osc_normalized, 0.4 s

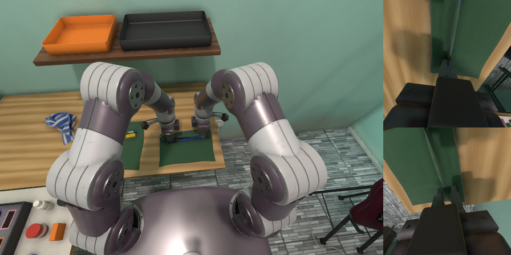R 418 -93 800, 0 0 -100, 100 0 0, 21. L 408 51 800, -1 1 -100, -100 0 1, 2. Base. Head -6 56. Camera 13 -7 1461, 55 -5 -83, -10 -100 0

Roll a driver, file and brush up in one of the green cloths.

[-0.041, -0.003, -0.011, 0.004, 0.001, 0.000, 0.45, -0.041, 0.003, -0.004, 0.000, 0.000, 0.000, 0.44, 0.000, 0.000, 0.000, 0.000, 0.000]
